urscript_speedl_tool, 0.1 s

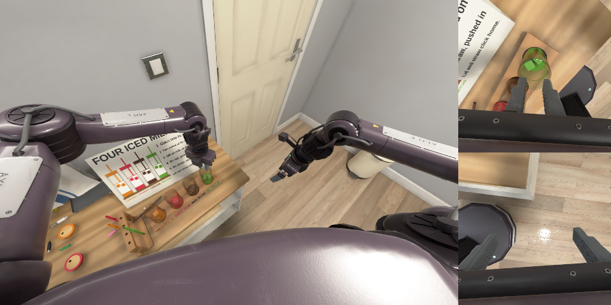R 212 549 304, -20 97 17, 64 0 77, 110. L -111 587 337, 0 100 0, 93 0 -37, 23. Base. Camera 745, 0 82 58, 100 0 0

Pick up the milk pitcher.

speedl(in_tool([0.000, 0.000, 0.000, 0.00, 0.00, 0.00]), a=5) # right
rq_move(0) # right
speedl(in_tool([0.000, 0.000, 0.000, 0.00, 0.00, 0.00]), a=5) # left
rq_move(201) # left
set_base([0.000, 0.000, 0.00])
